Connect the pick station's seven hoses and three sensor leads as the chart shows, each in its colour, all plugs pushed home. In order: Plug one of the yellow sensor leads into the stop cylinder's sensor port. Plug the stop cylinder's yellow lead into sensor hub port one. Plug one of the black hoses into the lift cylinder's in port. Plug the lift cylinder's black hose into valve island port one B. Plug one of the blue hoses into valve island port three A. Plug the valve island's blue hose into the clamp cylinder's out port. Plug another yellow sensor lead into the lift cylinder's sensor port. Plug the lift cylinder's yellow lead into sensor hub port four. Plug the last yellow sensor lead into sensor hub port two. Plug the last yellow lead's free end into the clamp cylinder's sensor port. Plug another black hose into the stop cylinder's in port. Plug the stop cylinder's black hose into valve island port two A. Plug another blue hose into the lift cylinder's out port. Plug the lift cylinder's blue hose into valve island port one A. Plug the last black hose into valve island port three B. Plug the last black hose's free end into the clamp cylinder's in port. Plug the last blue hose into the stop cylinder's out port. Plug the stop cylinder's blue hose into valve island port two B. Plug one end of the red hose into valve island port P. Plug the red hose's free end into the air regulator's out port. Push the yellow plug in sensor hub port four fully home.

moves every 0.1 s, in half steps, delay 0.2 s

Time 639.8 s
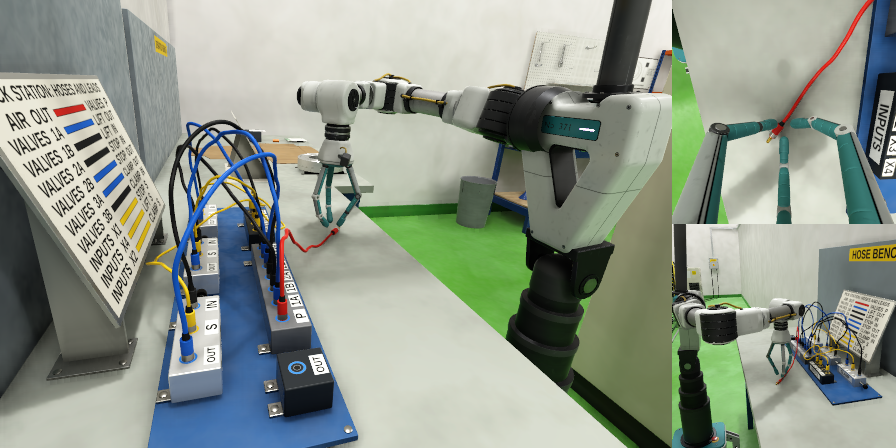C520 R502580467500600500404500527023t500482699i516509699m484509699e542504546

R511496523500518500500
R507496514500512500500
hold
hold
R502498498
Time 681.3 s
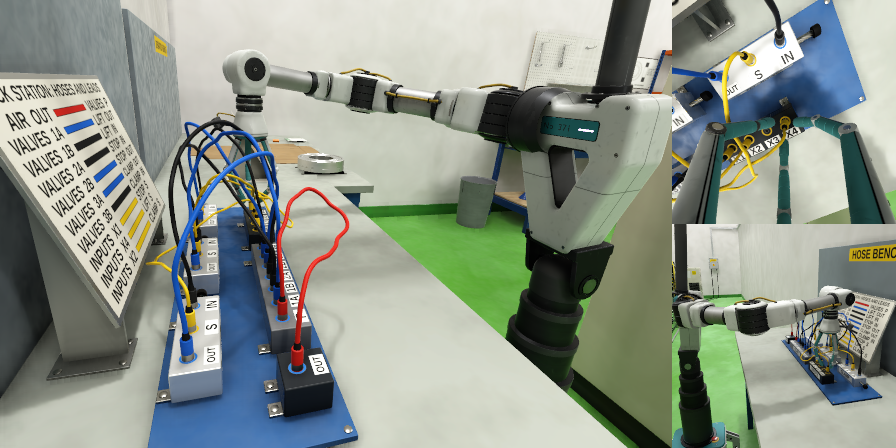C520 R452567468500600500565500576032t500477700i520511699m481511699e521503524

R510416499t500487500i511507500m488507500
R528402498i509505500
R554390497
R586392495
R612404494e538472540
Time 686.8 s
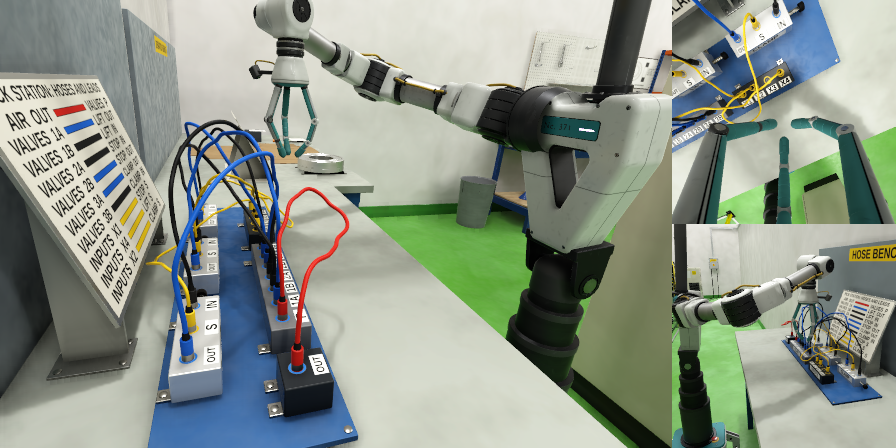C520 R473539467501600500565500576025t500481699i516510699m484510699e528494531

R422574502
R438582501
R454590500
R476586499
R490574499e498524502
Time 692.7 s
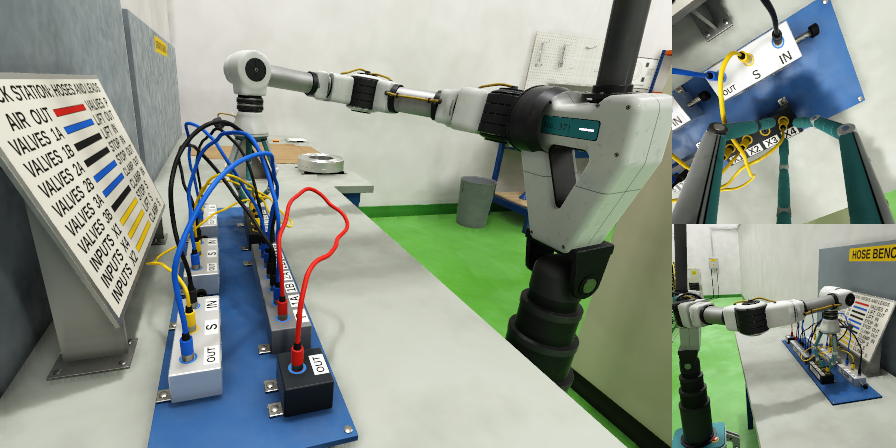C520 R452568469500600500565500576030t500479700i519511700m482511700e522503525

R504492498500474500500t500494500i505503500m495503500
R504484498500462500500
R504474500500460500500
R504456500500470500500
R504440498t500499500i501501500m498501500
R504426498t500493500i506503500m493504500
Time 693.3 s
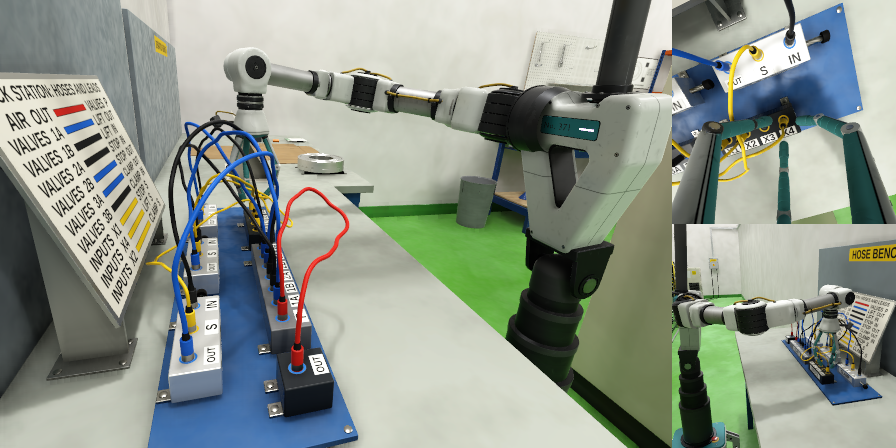C520 R452566469500600500552500585041t500473700i524514700m477513700e522503525

R508420498t500491500i507504500m492505500
R528406498
R554396497500502500500
R586400497500504500500e528468532
R612412496502506500500
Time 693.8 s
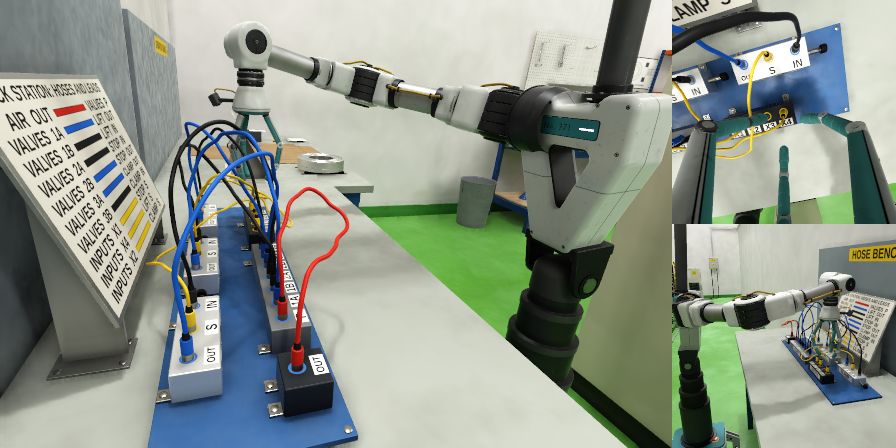C520 R453552469500600500546500589058t500464700i530518700m469518700e522498524

R629432493502508500500
R637448485500508498500
R641466480500510498500
R644476476500510498500
R646482474500510498500
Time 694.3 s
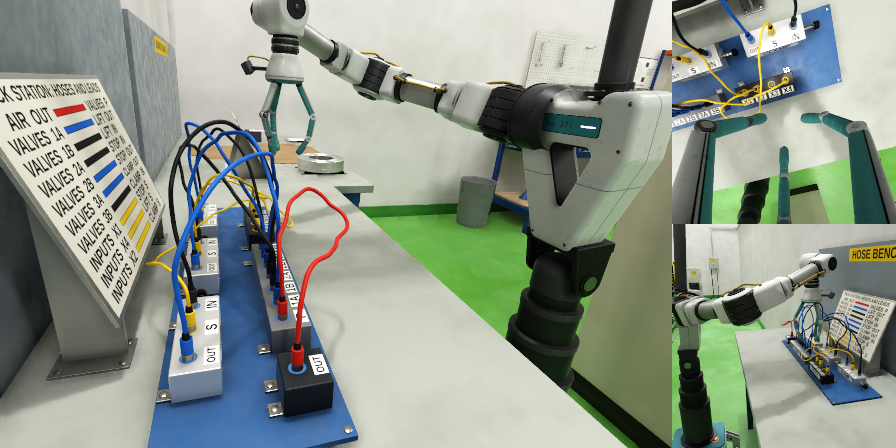C520 R474536468499600500549501587060t500463700i531518700m468518700e529493532

R644484472500508498500e530498530
R630488473500508496500
R613490478
R587490483500504496500
R565492485500504498500
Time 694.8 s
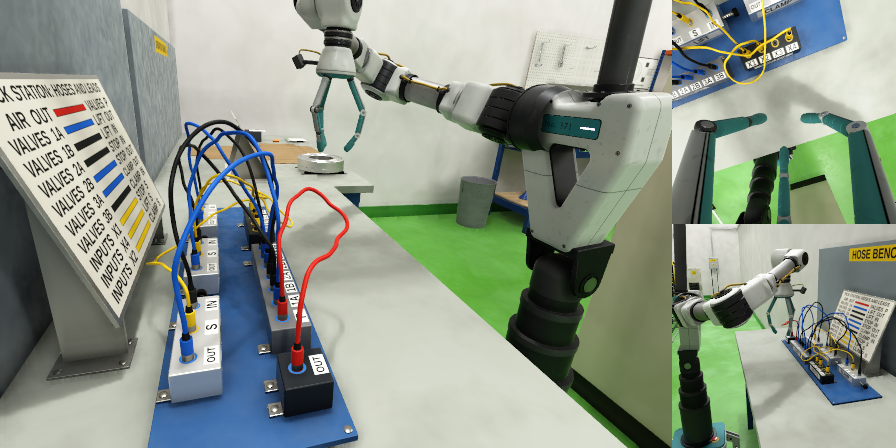C520 R502532463498600500554501584060t500463700i531518700m468518700e535493538

R541494490
hold
hold
hold
hold
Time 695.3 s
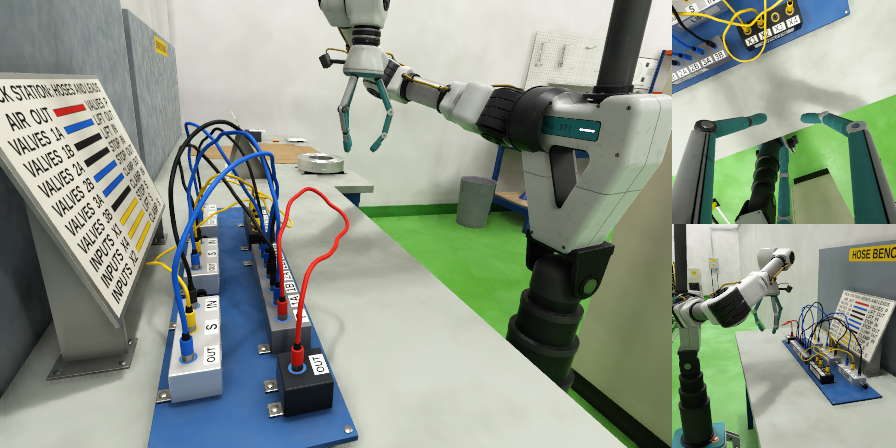C520 R514531460499600500557500582060t500463700i531518700m468518700e536492538

hold
hold
hold
hold
hold
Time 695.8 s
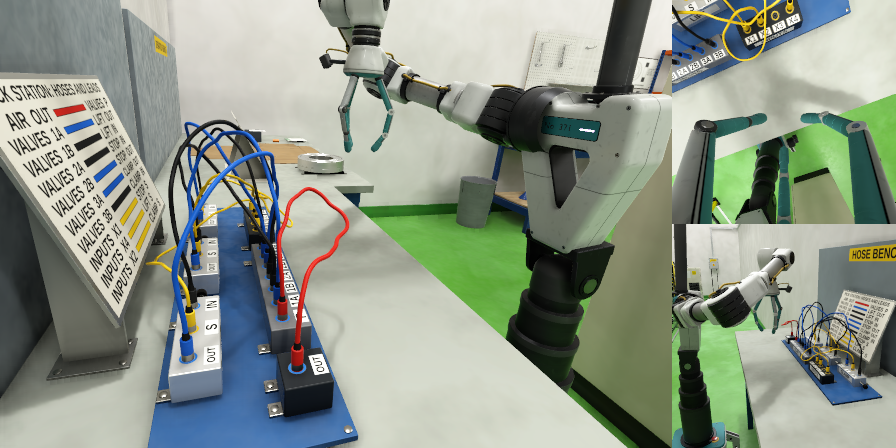C520 R514531460500600500557500582060t500463700i531518700m468518700e536492538

hold
hold
hold
hold
hold
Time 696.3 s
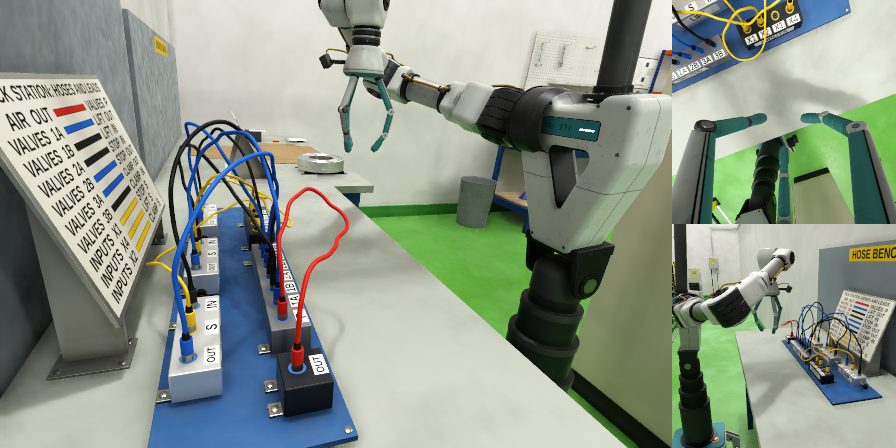C520 R514531460500600500557500582060t500463700i531518700m468518700e536492538

done
